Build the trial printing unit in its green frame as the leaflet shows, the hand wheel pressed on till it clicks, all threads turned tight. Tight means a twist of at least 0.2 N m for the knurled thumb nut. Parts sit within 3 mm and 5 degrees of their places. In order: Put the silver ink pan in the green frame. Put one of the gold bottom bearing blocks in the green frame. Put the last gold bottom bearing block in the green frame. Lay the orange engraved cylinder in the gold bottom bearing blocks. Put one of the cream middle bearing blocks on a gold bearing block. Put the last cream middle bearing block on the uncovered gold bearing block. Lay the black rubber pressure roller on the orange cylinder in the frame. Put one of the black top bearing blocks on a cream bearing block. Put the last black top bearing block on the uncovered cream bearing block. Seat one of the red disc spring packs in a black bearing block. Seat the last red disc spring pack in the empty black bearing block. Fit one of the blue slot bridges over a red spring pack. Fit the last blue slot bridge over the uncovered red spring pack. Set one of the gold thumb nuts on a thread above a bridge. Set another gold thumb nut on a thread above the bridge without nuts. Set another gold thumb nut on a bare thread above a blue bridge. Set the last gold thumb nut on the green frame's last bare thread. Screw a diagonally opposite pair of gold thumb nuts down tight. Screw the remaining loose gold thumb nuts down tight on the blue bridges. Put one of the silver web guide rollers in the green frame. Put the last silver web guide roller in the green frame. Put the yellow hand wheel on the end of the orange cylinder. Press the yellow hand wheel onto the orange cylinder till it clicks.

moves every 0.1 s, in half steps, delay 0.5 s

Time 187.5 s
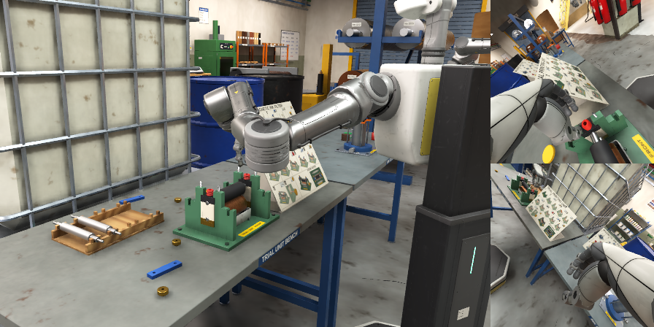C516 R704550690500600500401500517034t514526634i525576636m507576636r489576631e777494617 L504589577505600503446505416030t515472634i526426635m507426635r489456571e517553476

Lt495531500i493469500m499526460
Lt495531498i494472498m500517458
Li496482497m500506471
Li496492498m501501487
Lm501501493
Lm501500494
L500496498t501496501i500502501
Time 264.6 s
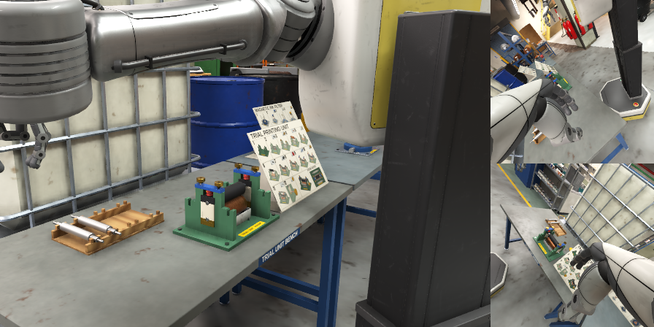C516 R622513571500600500401500515086t510501634i526602636m507604635r489543572e701454503 L413548408506600496432501426034t515474634i526424636m507424635r489457571e456503340

R382566504502446502500t502509500i500493500m500489500 L555552594460474495500
R382566504500448502500t501508500i500495500m500495500e390554612 L555542592466476501500
R382566504500448500500t500502500i500496500m500496500 L553534590470478505500
R382566504502450500500t500503500 L551526590474480507500
R384566504502450502500t500503499i500497499m500496499r500500499 L551520592478480511500
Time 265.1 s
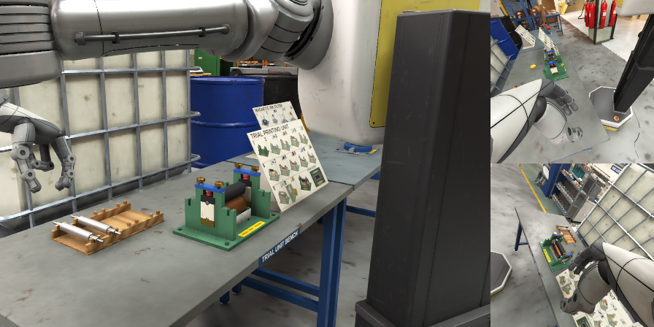C516 R594527574501600500400501490055t513515634i526586636m507587636r489543572e689461532 L421561420529589464453481414034t515474634i526424636m507424635r489457571e444499351

R386566504502450502500t501511498i499494499m500494498r500500497e358566563 L557516598480480513500
R386568502502448502500t500499500i500500499m500499500r500500499e348566551 L565512604479480517500
R384568504502448502500t500498501i500502501m500502501r500500501e339564535 L568508610479478521500
R384570504500448500500i501503501e329566518 L570504614481478525500
R386568506502452500500e324560502 L572500614485476528500
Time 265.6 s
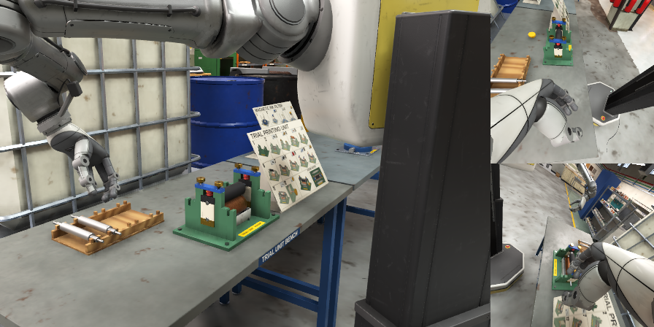C516 R563545576501600499416501446036t514524634i526576636m507577636r489543572e660476560 L435571443538573443470452418034t515474634i526424636m507424635r489457571e427491372

R388570504502458500500 L574494614489476532500e490568634
R392570504502472502500 L574490610495474534500e499558640
R398566505504484502500 L575486608499474538500
R416562505504494500500 L575486606505472540500e511524646
R436556504504498500500 L573484604511470542500e507482648
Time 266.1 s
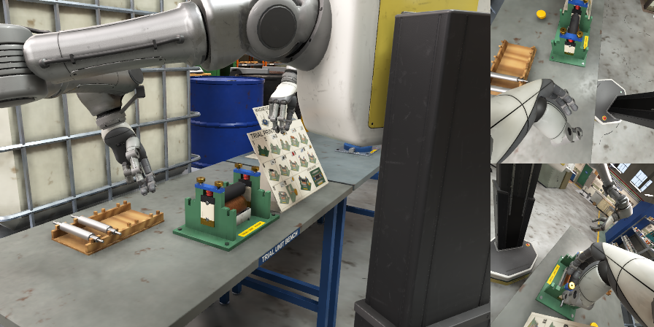C516 R532563578500600499449499414033t514526634i525576636m507575635r489543571e621493572 L450575469538567436494433426034t515474634i526424636m507424635r489457571e420512395

R462546501 L567484598519468543500e512468638
R484538501 L561488590527470541500e520468627
R498530502 L553494578533472537500e527476607
R504524498 L546504566537472535500e527480589
R504516496 L536522551541474531500e528500565
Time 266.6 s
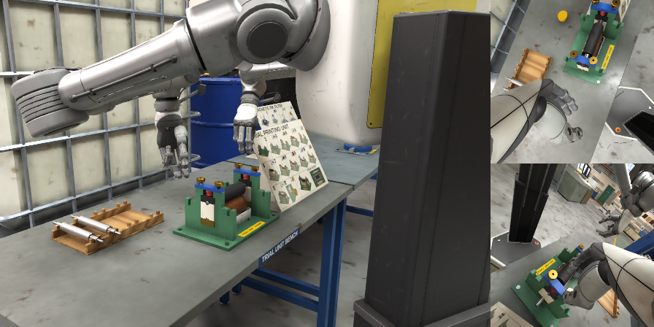C516 R505581580501600498471499404034t514526634i526575636m507576636r489543572e580506564 L468573498530574440531433433034t515474634i526424636m507424635r489457571e421525431

R504510498 L529540541545478525500e531532539
L519556527541484519500
L512564512534488513500
L508562504522492509500
L506554498512496504500
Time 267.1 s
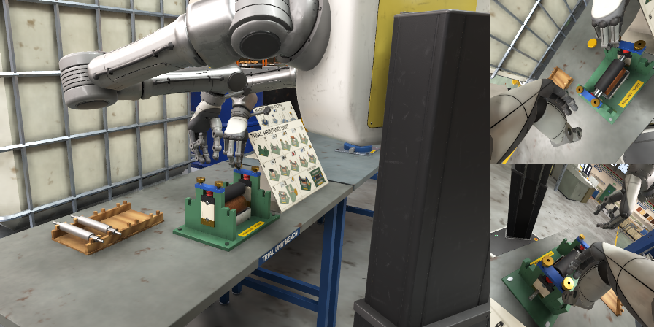C516 R499591581500600499471499404034t514526634i526575636m507576636r489543572e567512556 L482572522514593466568466434034t515474634i526424636m507424635r489457571e426518461

L502540498
L502530496e502512494
L500518498e500504498
L500512498e500502498
L502504498
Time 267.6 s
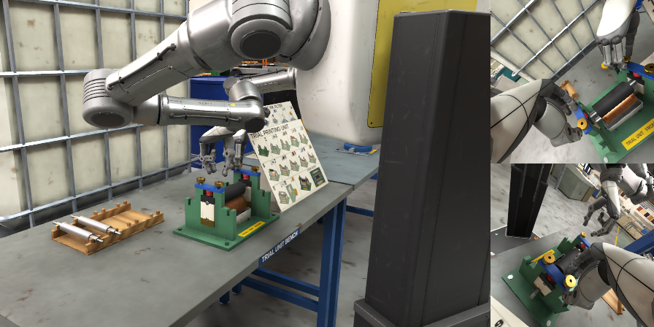C516 R499593581500600500471500404034t514526634i526575636m507576636r489543572e565513555 L486585530501600498579498439034t515474634i526424636m507424635r489457571e433529466

hold
hold
hold
hold
hold
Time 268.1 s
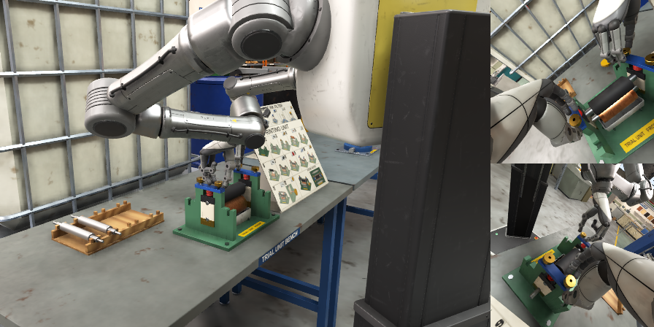C516 R499593581500600500471500404034t514526634i526575636m507576636r489543572e565513555 L486593530500600500580500439034t515474634i526424636m507424635r489457571e434533464

R508496494
R510496492
R510496494
hold
R506496496
hold
Le502510496
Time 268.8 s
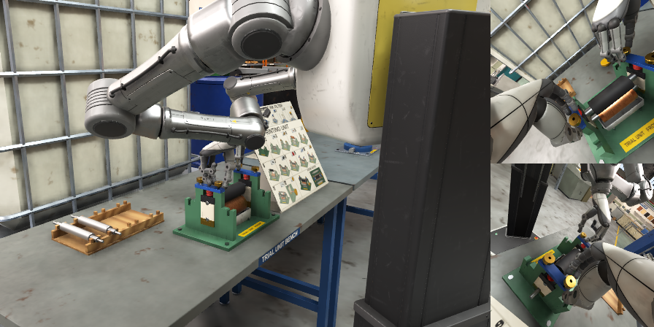C516 R499593581500600500471500404034t514526634i526575636m507576636r489543572e566513555 L486593530500600500580500439034t515474634i526424636m507424635r489457571e434533464

Le517548475
Le533584455
L502498498e550602446
Le562606446
Le574602448
Le584596453
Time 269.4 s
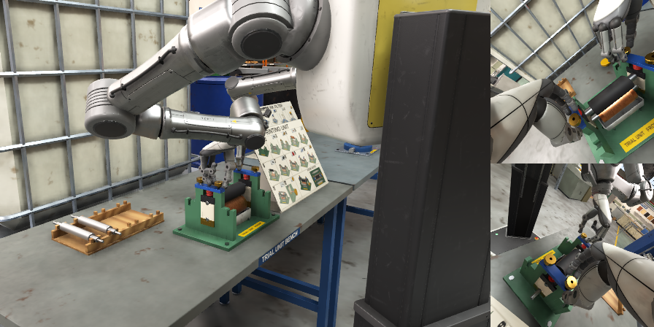C516 R499593581500600500471500404034t514526634i526575636m507576636r489543572e568513556 L486593530500600500580500439034t515474634i526424636m507424635r489457571e434533464

Le591588457
Le599582463
Le609574468
Le615564474
L502500498e587542485
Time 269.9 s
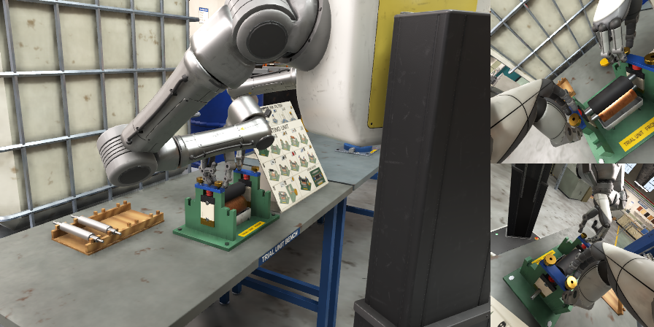C516 R500593581500600500471500404034t514526634i526575636m507576636r489543572e568513556 L486593530501600499579499439034t515474634i526424636m507424635r489457571e447557451

Le540520493
hold
hold
hold
hold
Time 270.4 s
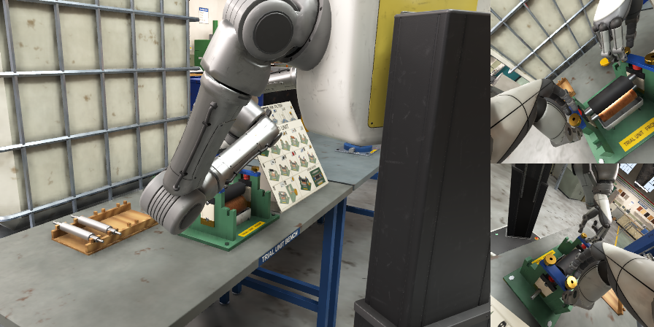C516 R500593581500600500471500404034t514526634i526575636m507576636r489543572e567513556 L486593530501600499579499439034t515474634i526424636m507424635r489457571e472577441

Re496514492
R504496496e498526490
Re498532488
Re494530486
Re493528484
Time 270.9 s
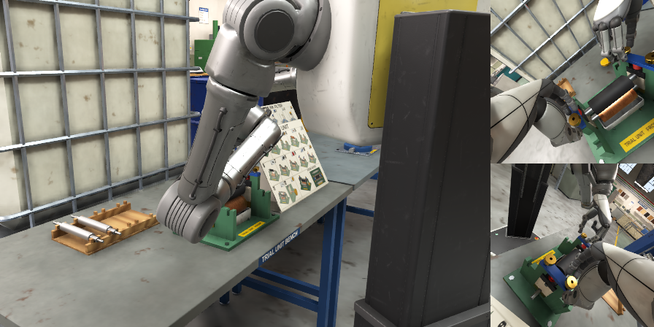C516 R499593581500600500471500404034t514526634i526575636m507576636r489543572e567513556 L486593530500600500580500439034t515474634i526424636m507424635r489457571e477580440

hold
hold
hold
Rt501504500i500496500m500497500 Lt500499500i500503500m500502500
Rt501506500i500494500m500494500 Lt501495500i500507500m500505500
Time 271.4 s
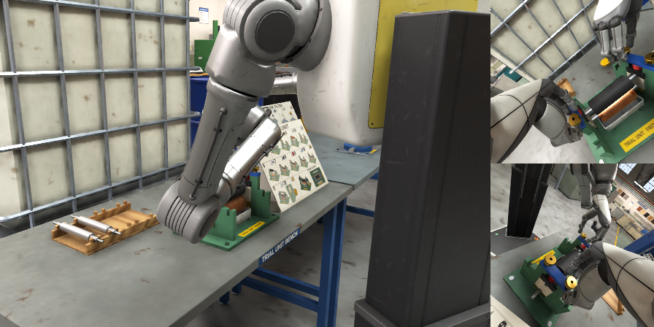C516 R500593581500600500471500404034t514526634i526575636m507576636r489543572e569519555 L486593530500600500580500439034t515474634i526424636m507424635r489457571e477580440

Rt501506500i500494500 Lt501492500i500506500m500509500
Rt501505500i500493500m500494500 Lt501491501i500506500m500505501
Rt501504500m500494500 Lt500502500i500505500m500505500
Rt500501499i499498499m500498499 Lt500499499i499502499m500500499
Rt501515495i498493497m500493496r500500498 Lt501488496i499506498m500505497r500500498
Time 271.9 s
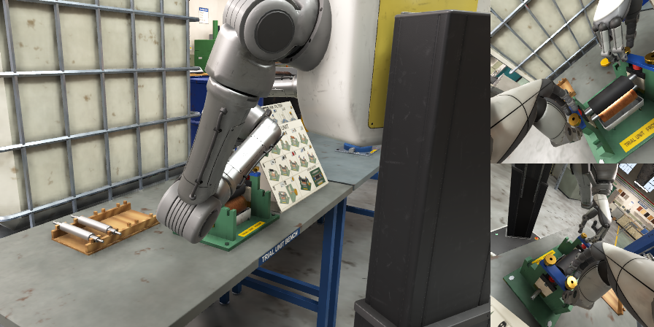C516 R500593581500600500471500404030t515527634i526573636m507574636r489543572e569521554 L486593530500600500580500439032t515474634i526426636m507425635r489457571e477580440

Rt503527490i498487495m499488494r500500497 Lt502477493i498510496m500509496r500500497
R504496498500512500500t503530488i498485494m499486493r500500497 L502498498502512500500t502479494r500500497
R502496498502546500500t503531487i498484494m499485493r500500497e569538520 L502498498502546500500t502479493r500500497
R500494496502580502500t502526490i497487495m500487494r500500497 L504498498500580502500t502474491i498512496m499510496r500500497
R502494496500602502500t502526490m500488495r500500497 L504496498500602502500t503471489i498513495m499511495r500500497
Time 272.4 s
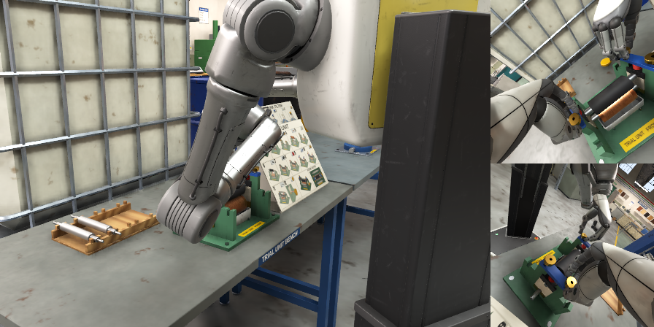C516 R500593581500600500471500404020t515532634i526567636m507569636r489543572e569521554 L486593530500600500580500439022t515470634i526433635m507432635r489457571e477580440

R502496498500610502500t502528489i497486495m500487495r500500497 L504498500500610500500t503468487i497515495m499513494r500500497e373428452
R502496498500614502500t503529488i497485495m500486494r500501497 L502498498500614498500t503466485i497516494m499515493r500499497
R500496498502614504500t502527489i497485495m500487494r500501497 L502496498500616496500t503466485r500499497
R500496498502614504500t502526490i497486495r500501497e555576460 L502496498500614496500t503469487m500514494r500499497
R502496498502614504500t502524491i498487495m499488495 L502496500500614496500t502471488i498515494m501513494r500499498
